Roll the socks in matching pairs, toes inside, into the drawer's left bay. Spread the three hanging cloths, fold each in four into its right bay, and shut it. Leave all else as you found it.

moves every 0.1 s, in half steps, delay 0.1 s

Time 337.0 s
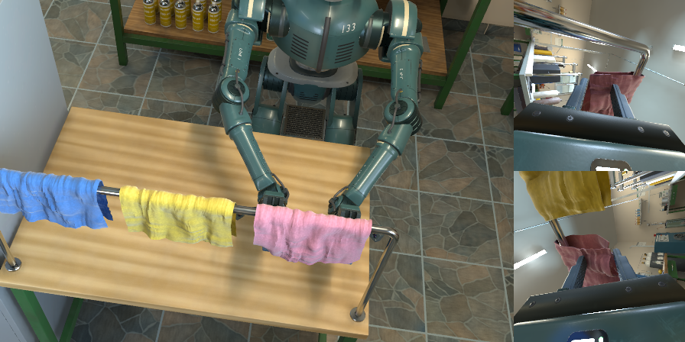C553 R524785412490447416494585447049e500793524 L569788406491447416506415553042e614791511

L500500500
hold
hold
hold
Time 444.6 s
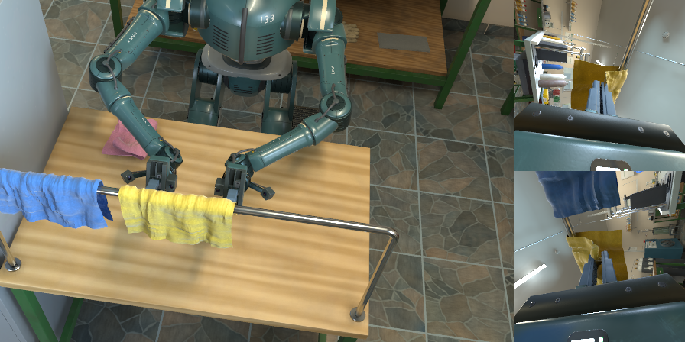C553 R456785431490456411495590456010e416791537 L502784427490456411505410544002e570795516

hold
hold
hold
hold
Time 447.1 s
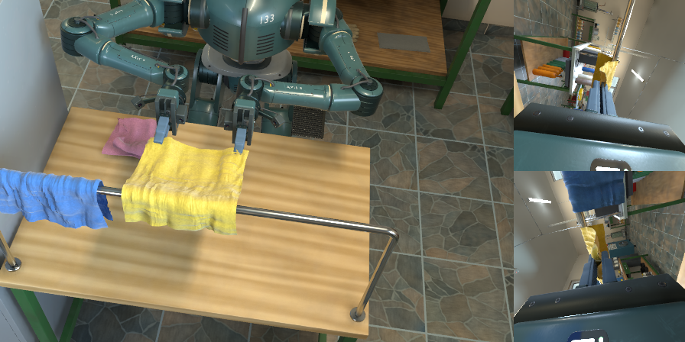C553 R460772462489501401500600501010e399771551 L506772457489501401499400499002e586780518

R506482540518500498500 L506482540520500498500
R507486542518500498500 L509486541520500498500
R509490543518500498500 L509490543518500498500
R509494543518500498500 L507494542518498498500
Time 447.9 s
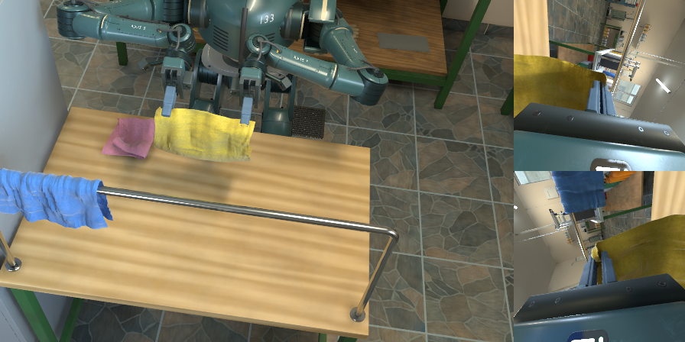C553 R463768480490528404502596528010e398761555 L509768475490528405496404472002e587772519

R513502545520500498500e506480503 L515500545520500498500
R513502541518500498500 L513502541518500498500
R511500531512500497500 L509502531514498498500
R506502519508500499500 L506502519508498497500e500482504
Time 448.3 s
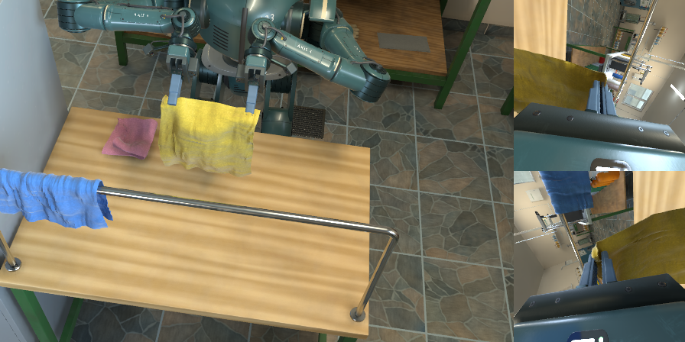C553 R466768489490540409504592540010e399757556 L512768484490540409495408461002e587769519

R503502510 L503502510504500500500
R500500504502500500500
L500500500502500500500
R500500498
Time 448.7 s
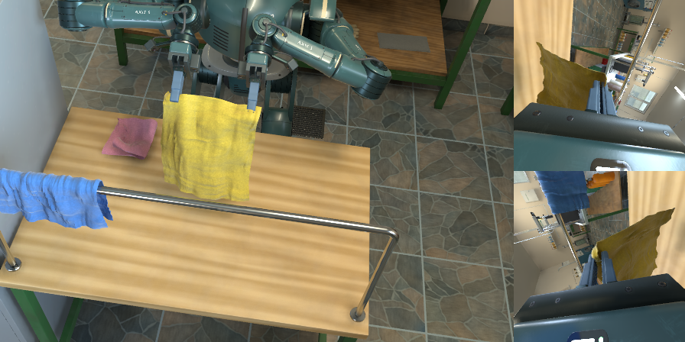C553 R467768491490543410504591542010e399756556 L513768486490542410495409458002e588767520

hold
hold
hold
hold
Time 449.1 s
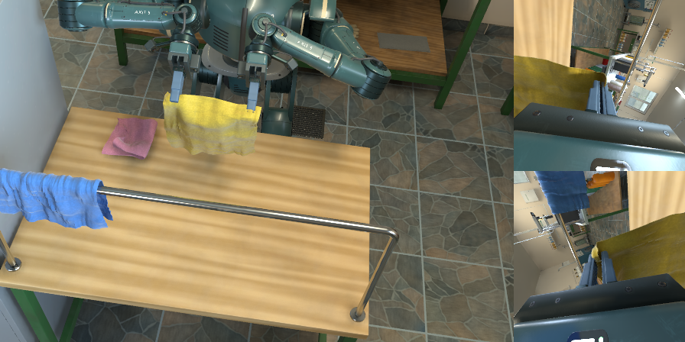C553 R467768491490542410504591542010e399756556 L513768486491543410495410458002e587767520

hold
hold
hold
hold
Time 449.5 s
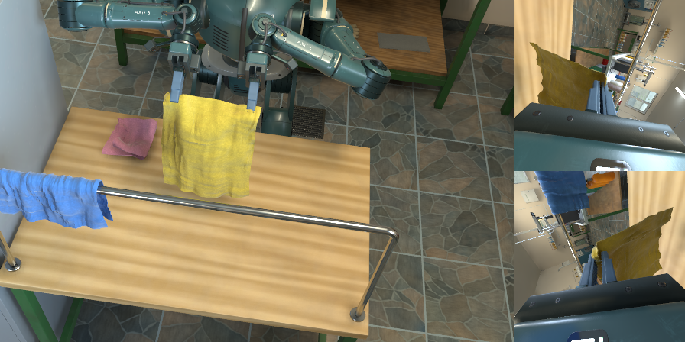C553 R467768491490542410504591542010e399756556 L513768486491543410495409458002e587767520

hold
hold
hold
hold
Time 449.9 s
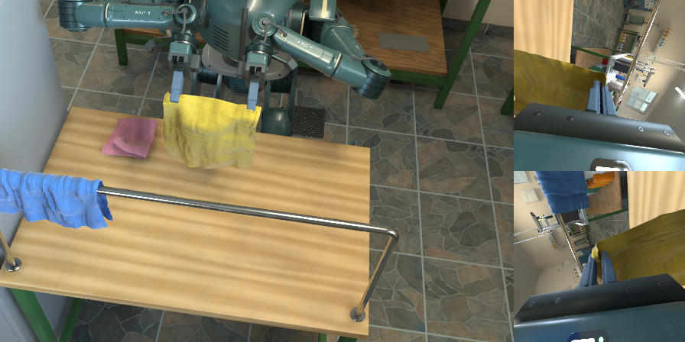C553 R467768491490542410504591542010e399756556 L513768486491543410495410458002e587767520

hold
hold
hold
hold
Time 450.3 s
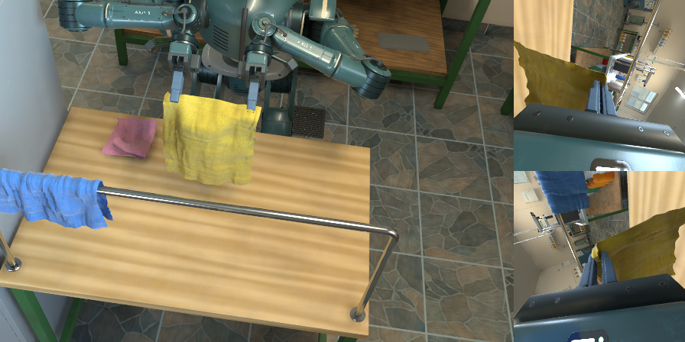C553 R467768491490542410504591542010e399756556 L513768486491543410495410458002e587767520

hold
hold
hold
hold
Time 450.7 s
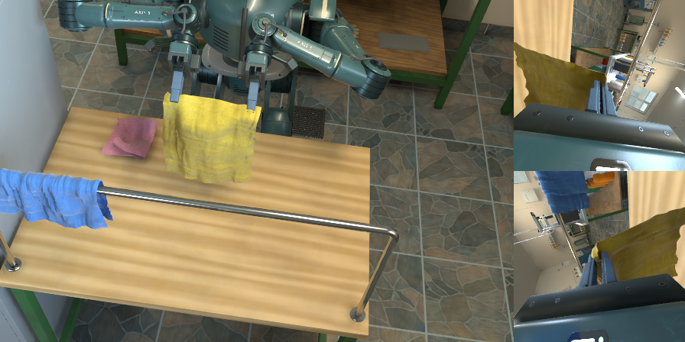C553 R467768491490542410504591542010e399756556 L513768486491543410495410458002e587767520

hold
hold
hold
hold
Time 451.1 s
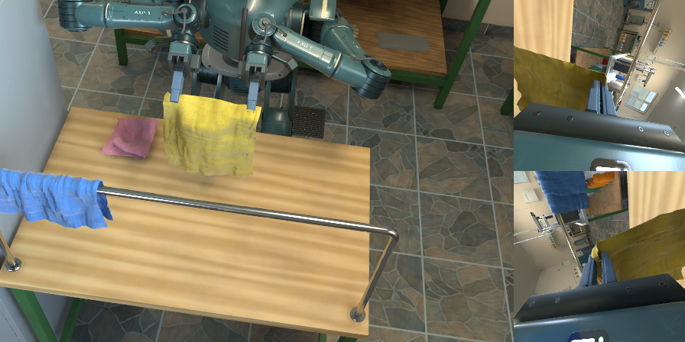C553 R467768491490542410504591542010e399756556 L513768486491543410495410458002e587767520

R500500496 L501502494
R501500488 L501502488
R504500477 L502502480
R505502471 L503500472
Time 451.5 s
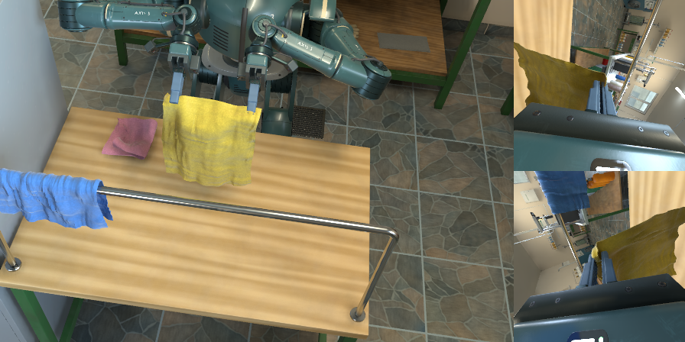C553 R467768490490542410504591542010e400756556 L513768484491543410495410458002e588767520

R504502467 L504502467
R504502465 L506502465
R504502465 L504502465
R504502465 L504502465500500502500
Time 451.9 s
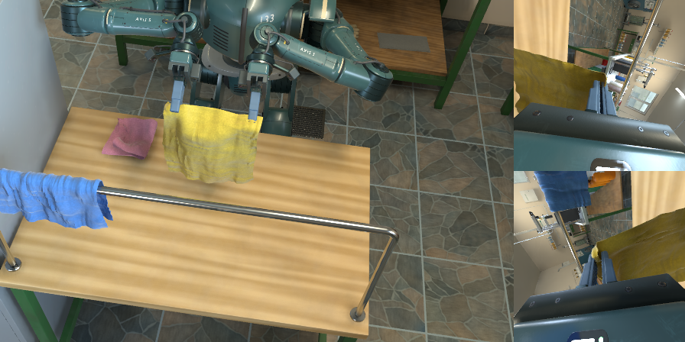C553 R468768483490543410504590542010e402757553 L514768477491543410495410458002e589769520

R504502465 L504504467
R504504465500500498500 L504504467
R504504467 L502504466502500500500
R502504466e513498491 L502504466
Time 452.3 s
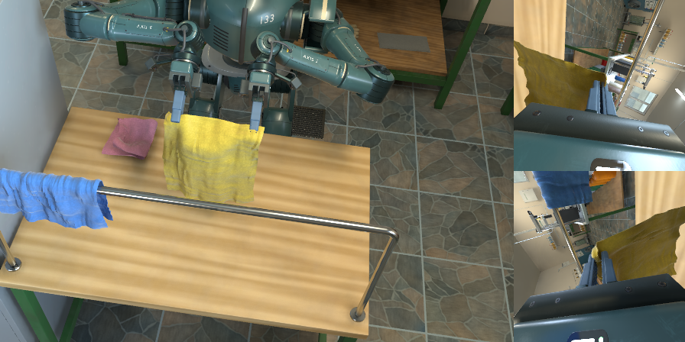C553 R469769475490543410505590543010e404758550 L515769470490543410495410458002e590770520

R502504466 L502504468
R504504467500500500500 L504506467
R502506468502500500500 L502506468
R502506466 L502506466502502502500
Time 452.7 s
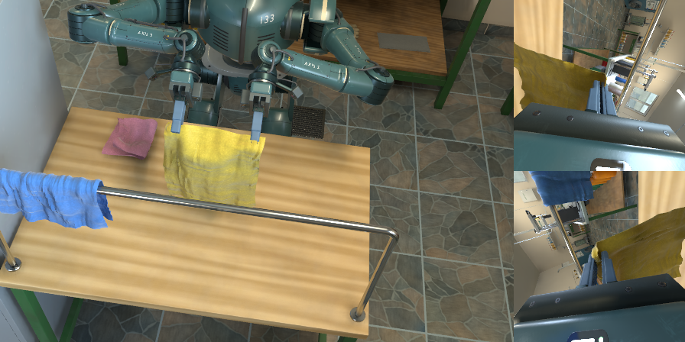C553 R469770468490543410505590543010e407759548 L515770463491543410495410457002e590772520

R502508466 L502506466
R502508468502500500500 L502508468502500500500
R502510468 L500510468
R502510468 L500510468
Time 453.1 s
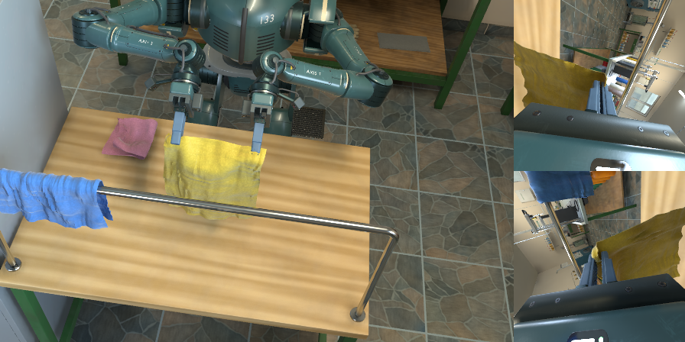C553 R470772461490545411505589544010e409760545 L516772456490545411495410456002e590773519

R502512468 L502512468502500500500
R502512468502500500500 L502512468e496502498
R502514468 L502514468502500500500e496500498
R502514468 L500514468
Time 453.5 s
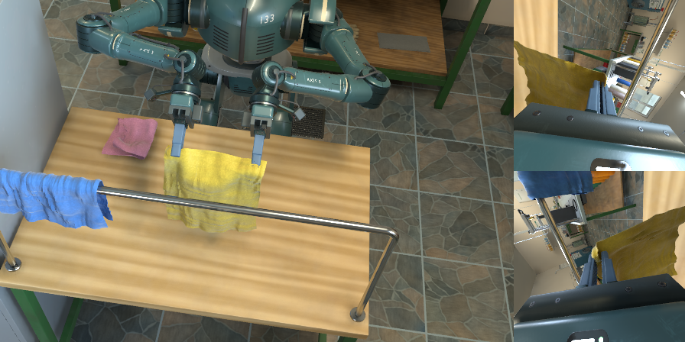C553 R470774454490546412505589545010e412762543 L516774449490545411495411455002e589774519

R503514470500500500500 L501516470502500500500
R499514472 L501514472
R500510480502500500500 L502510480
R501506488 L501506488
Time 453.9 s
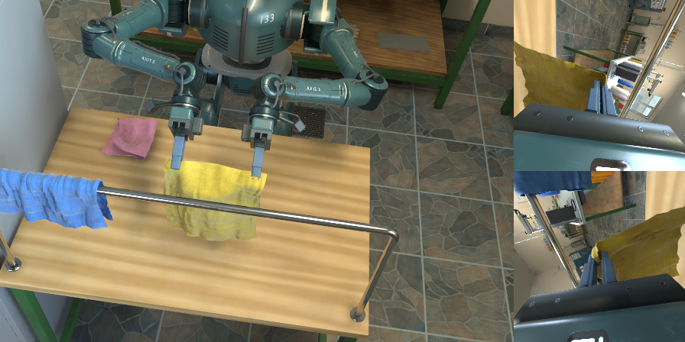C553 R471777448490546412505589546010e416763540 L517777443490546412495411454002e588775518

R501502494 L499502494
L500500498502500500500
hold
hold
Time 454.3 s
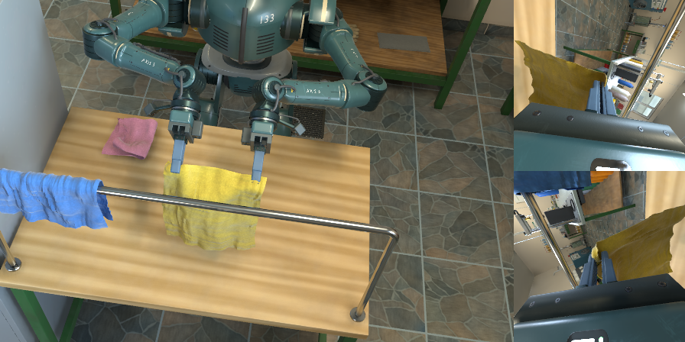C553 R471778446490547412505588546010e417764539 L517778441490547412495412454002e587776518

hold
hold
hold
hold
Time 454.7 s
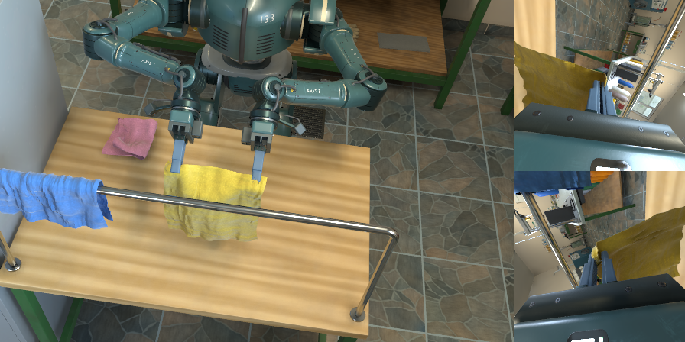C553 R471778447490547412505588546010e417764539 L517778442490547412495412453002e587776518

hold
hold
hold
hold
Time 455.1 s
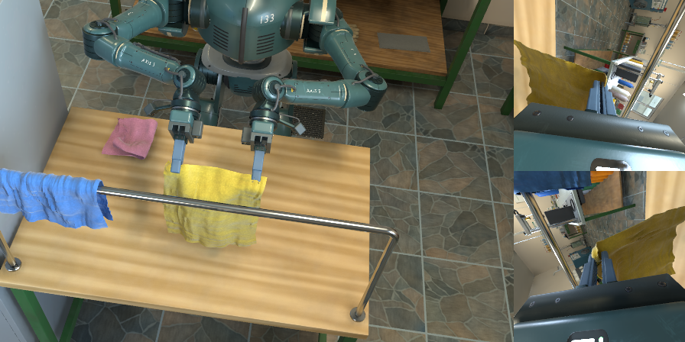C553 R471778447490547412505588546010e417764539 L517778442490547412495412453002e587776518

R500506500 L500506500
R500514500 L500514500
R500526500502500500500 L500528500502500500500
R500534500 L500536502
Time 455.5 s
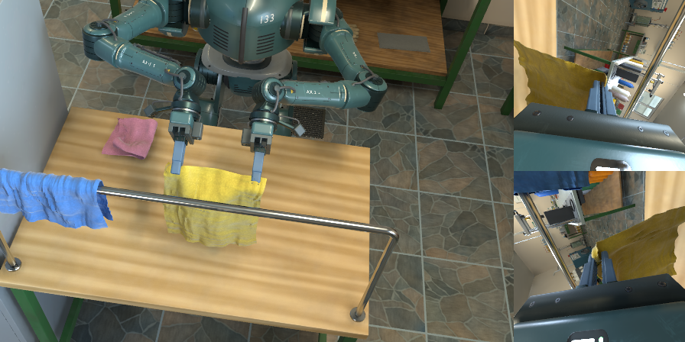C553 R471780447490547412505588547010e416764539 L517780442490547412495412453002e587776518

R500540502502500500500e496510500 L500540502504500502500
R501538506502500500500 L500538504
R500536514502500500500 L502536514504500500500
R500534522504500500500 L502534522
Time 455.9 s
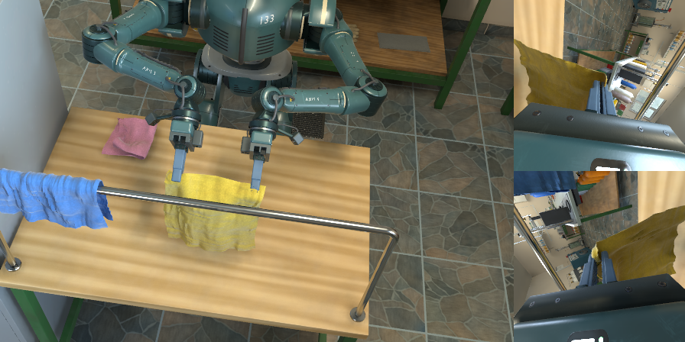C553 R471788447491548413506588548010e416767539 L517788442490549413495413452002e588781518

R503532528 L505532528504500500500
R505528532504500500500 L505530532504500500500
R504526534506500499500 L504524534506500499500
R504522534506500499500 L504522536506500499500e513504505
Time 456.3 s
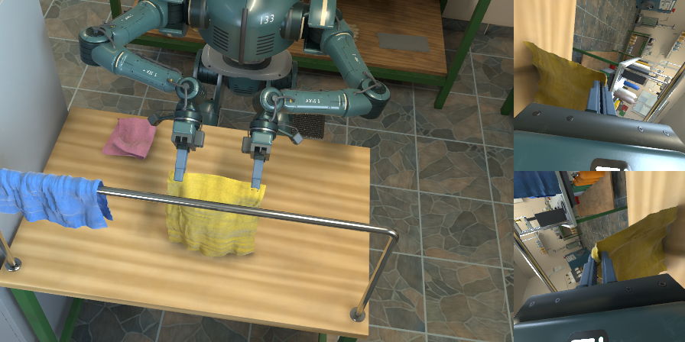C553 R471794454491551414506586550010e413769540 L517794448490550414495414450002e591784519

R504520536506500499500 L504520536506500499500e513502505
R504520538506500501500 L506520538506500499500e513500505
R504520540506500499500 L504520540508500499500
R504518538506500499500 L504518540506500499500
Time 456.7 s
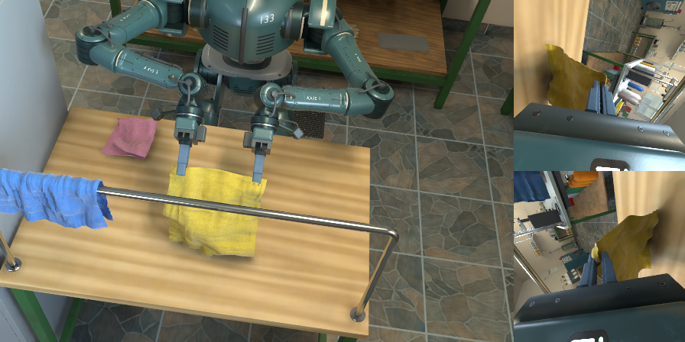C553 R472799461491554416506584554010e411770542 L518799456490554416494416446002e594785520

R504516540506500499500 L504516540506500499500
R504518540506500499500 L506518540506500499500
R504518540506500499500 L504518540508500499500
R504520538506500499500 L504520540508500499500
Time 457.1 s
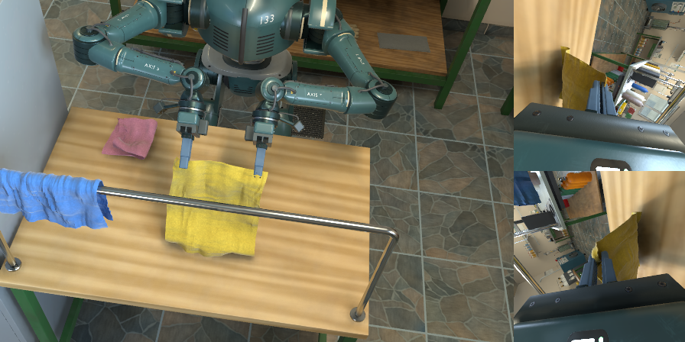C553 R473802470491558419506582557009e408771543 L519802465491557419494418443002e597786521

R504522536506500499500e498500502 L504522536506500499500
R504524536506500499500e498500502 L504524536506500499500
R504524534508500499500e496502502 L504524534508500499500
R504526534508500499500 L504526534508500499500
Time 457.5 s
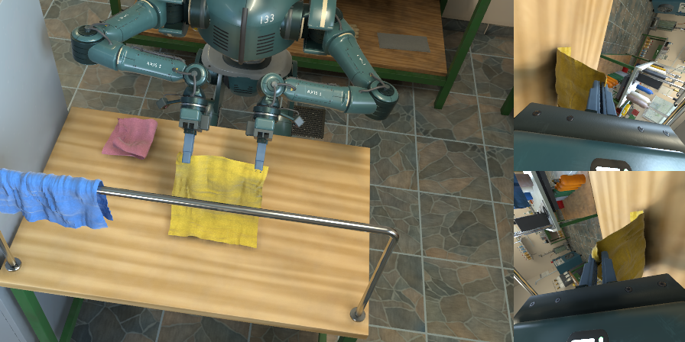C553 R474807477492561421507579561009e407772544 L520807472491561421494421439002e598787522

R503526532508500499500 L504528534508500499500
R504528534508500499500 L504528534508500497500
R503528532508500499500 L503528532508500499500
R503528532506500499500 L503528532508500499500
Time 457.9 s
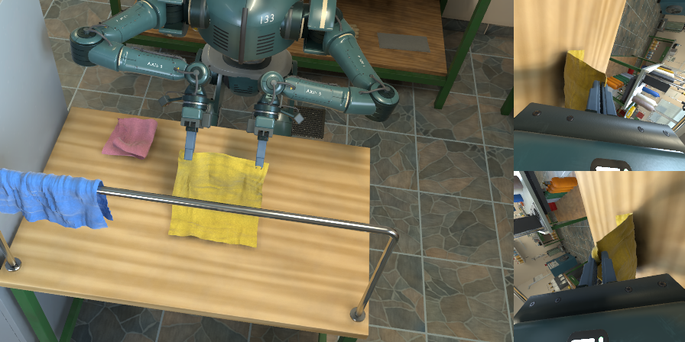C553 R475812485492566425507575565009e406773544 L521812479491565425493424435002e599790523

R503530532506500499500 L505530532508500499500
R503530532508500499500 L503530532508500499500
R503532532508500499500 L503530532508500499500
R503530530508502499500 L503530532508500499500
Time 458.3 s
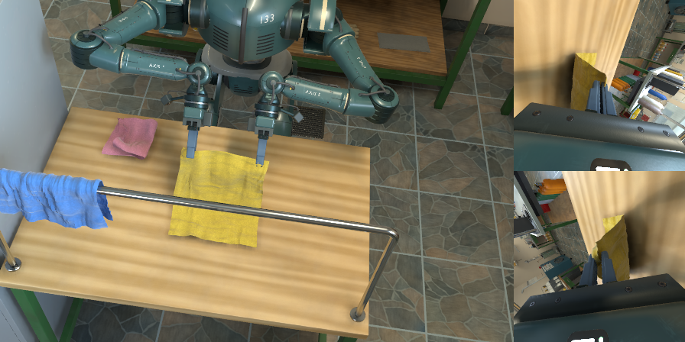C553 R476819491493569428508572569009e406776544 L521819486491569428493428431002e600792523

R503530530508500499500 L503530532508500499500
R505530532508500499500 L503530532508498499500
R503530532506500499500 L503530532508500499500
R503530532506500499500e504506498 L503530532508500499500
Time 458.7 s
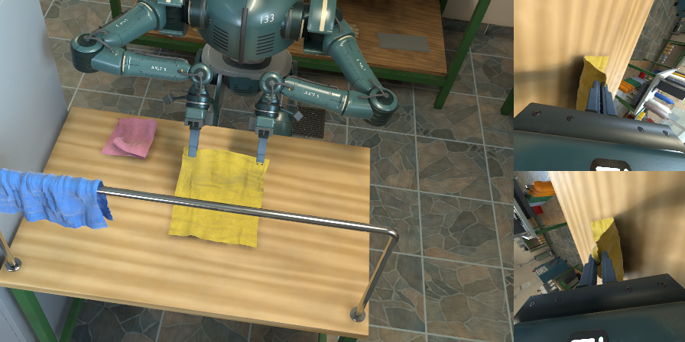C553 R476825498493573432508568573009e406779544 L522825493492573432493432427002e600795524

R503530532508500499500 L505530532508500499500
R503530532508500499500 L503528532508500499500
R503532532508500499500 L503530532508500499500
R503528530506500499500 L503528530508500499500
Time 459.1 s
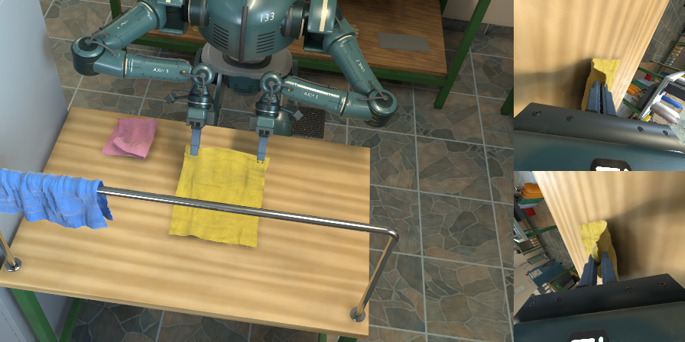C553 R477831505493577436509564576009e406781544 L523831500492577436492436424002e601798525

R503528532506500499500 L503530532508500499500
R503530532506500499500 L504528534508500499500
R503528532508500501500 L503528532508500499500
R503528532508500499500 L503528532508500499500
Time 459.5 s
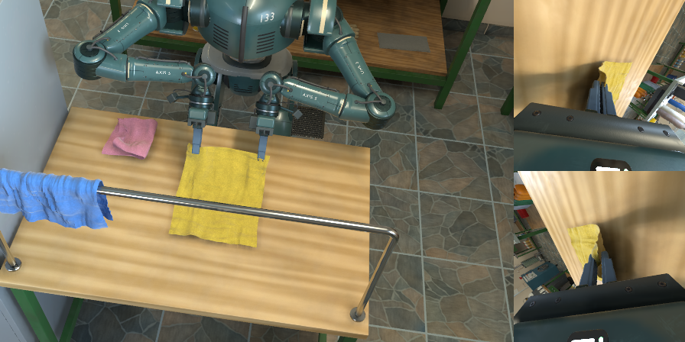C553 R478837511494580440509561579009e406784543 L524837506493580440492440421002e601801526

R505530532508500499500 L503528532508500499500
R503530532506500499500 L503530532508500499500
R503530532506500499500 L503530532506500499500
R503528532506500499500 L503528532506500499500e496516500
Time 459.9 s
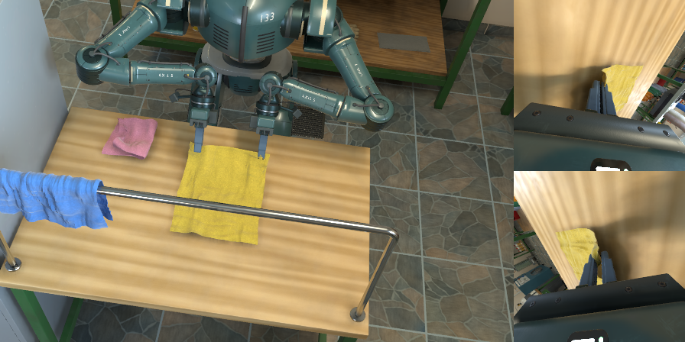C553 R479843518494583444509556582009e407788543 L525844513493583444491444418002e601805527

R503530532508500499500e506512495 L503528532508500499500e496514500
R503528532508500499500 L503528532508500497500e496516500
R503526532508500499500 L504528534508500499500e499516506
R504530534508500499500 L504528534510500499500
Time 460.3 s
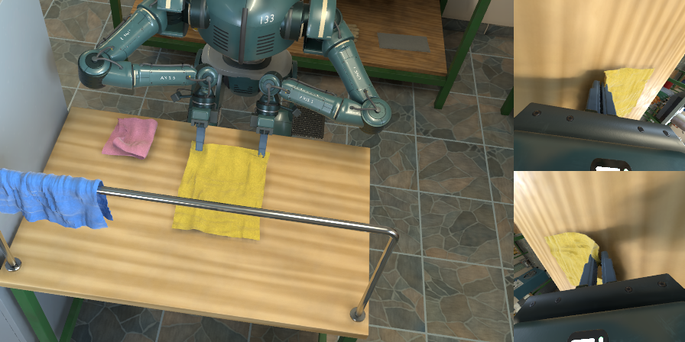C553 R479849525494585448510552585009e408791542 L525850520494585448491448415002e600809528

R503528532508500499500 L503528532510500499500
R503524530508500499500 L503526530508500499500
R502518522508500499500 L503518524506500499500
R502512514 L502510516506500499500
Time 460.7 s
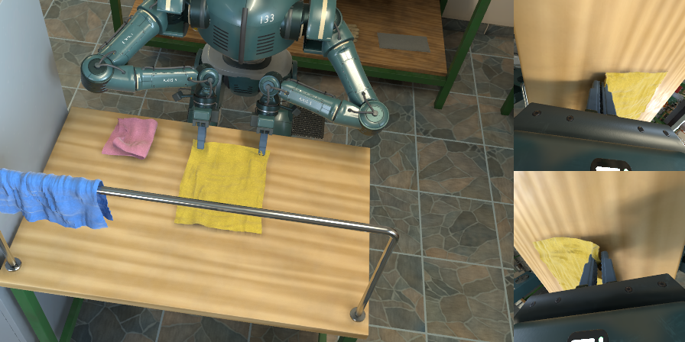C553 R480855531495588453510547588009e409796542 L526855526495588453491453412002e600812529

R501506506 L501506506
hold
hold
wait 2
R500500500502500500506 L500500502500500500510
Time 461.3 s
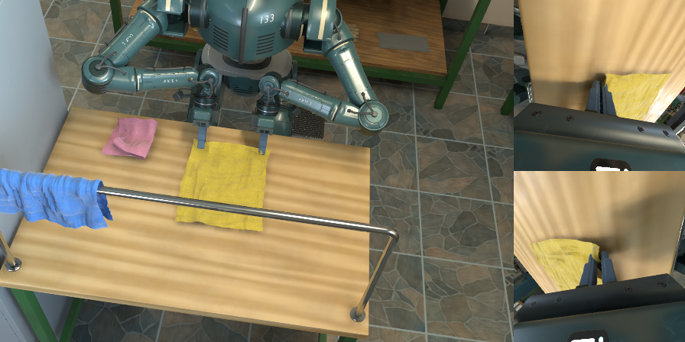C553 R480856533495589455510546588009e410797542 L526856527495589455491455411002e600813530

R500500502504500500500 L500498502502500500506
R500498502506500499510 L500498502506500499508
R500498502506500499500 L502498500506500499500
R500500502506500499500 L502500502506500499509
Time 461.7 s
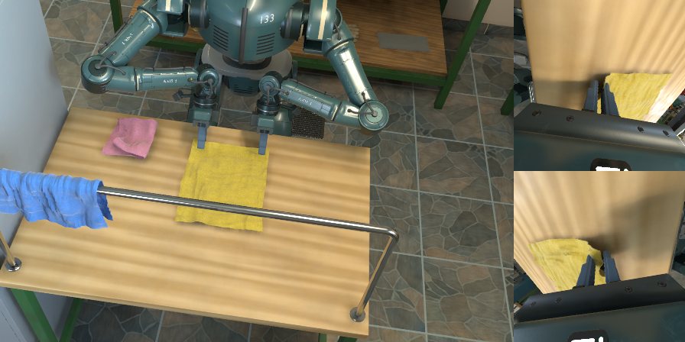C553 R480856533495590457510543590020e409797543 L526856528495590457491456410007e600813529

R500500502506500499500 L500500504
R500500502506500499500 L500500504506500497505
R502500504506500499500 L500500504506502497500
R503500506506500499500 L500500504506500499500
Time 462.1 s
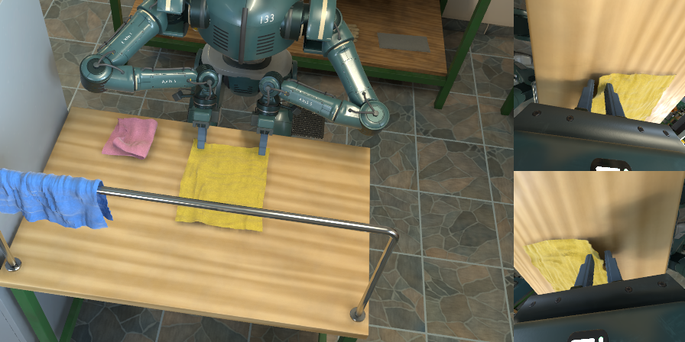C553 R480856533496592461510539591020e409796543 L526856528496592460490460409021e600813529

R501502510508500499500 L501502508510500499500
R502504514512500499503 L502504514512500499500
R502504518514500498500 L502504518514500498500
R502504520514500498500 L504504522514500498504
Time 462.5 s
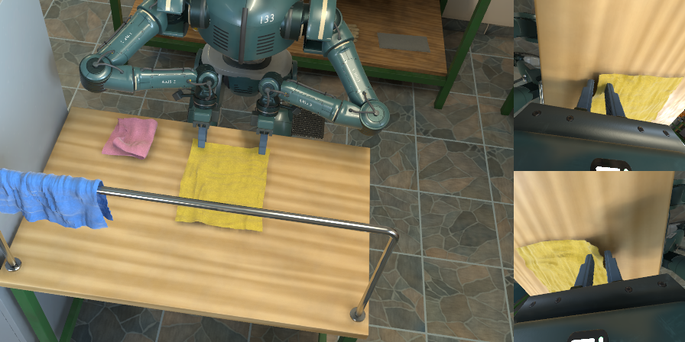C553 R481856535496594467510533594023e408796543 L526856530497594466489466406021e600813529

R502504522514500498500 L504502522514500498500
R503502524514500498500 L503502524514500498500
R503500524514500498500 L503500524512500499500
R502500522512500499503 L502500522512500499500
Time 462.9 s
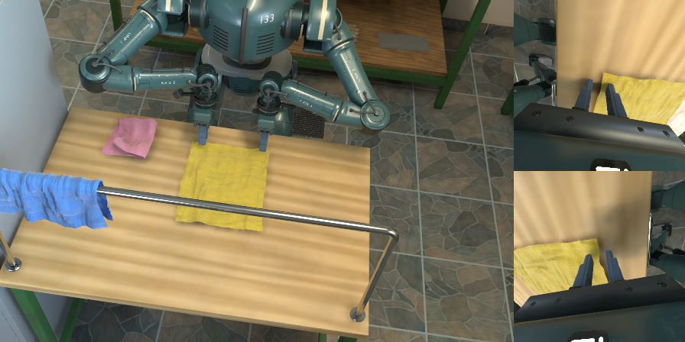C553 R481857540497597476511524597023e408797543 L527857535497597476489476404025e601813530

R502498520512500499500 L502498520512500499500
R502496518510500499503 L502496516512500499504
R501492508508500499500 L501492510508500499500
R500486500506500499504 L500488500504500500504
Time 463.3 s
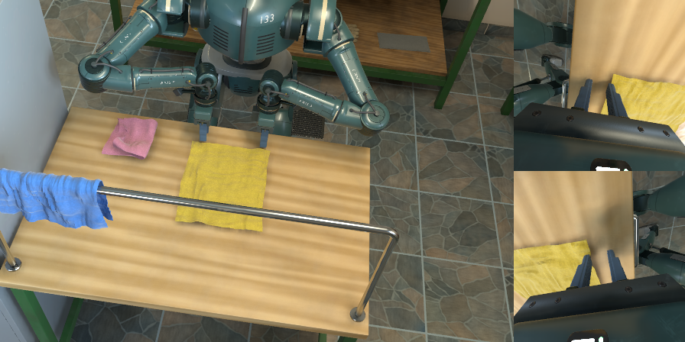C553 R482856544498599485511515598029e408797544 L527856539498599484489484402029e600814530

R499478494 L499480494502500500500e498472486
R499474490502500500504 L499474490502500500504e498456480
R498466484502500500500 L498466484502500498500e498456480
R498460478502500500503 L498460478504500500503
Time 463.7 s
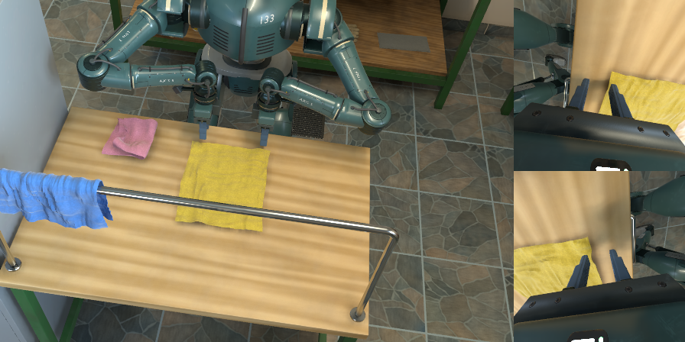C553 R481852543499599488511512599037e407795544 L527853538498599487489487402037e600809528

R497456476502500500500 L497456474e501456488
R497456474 L497456472502500500500e502446486
R497464476502500500500 L497464476
R498476484 L498476484
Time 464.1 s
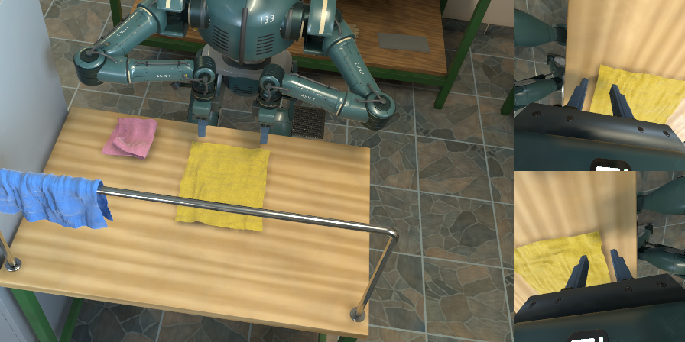C553 R481844538499599489511511599040e406789544 L527843533499599489489489401040e600799525

R499488490 L499490492
hold
R500500500 L500500500
hold
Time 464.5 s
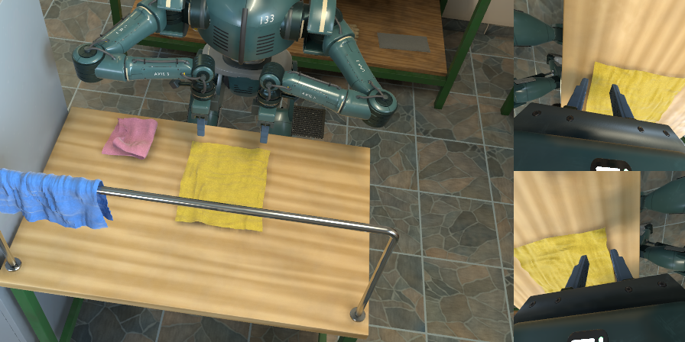C553 R481840536499599490511510599040e406787544 L526840531499599489489489401040e600797524

R500500500 L500500498
R499500490 L499500490
R496502478500500500503 L498500478502500500503
R494502460502500500500 L498500460
R492500447e496492502 L496500446502500500500
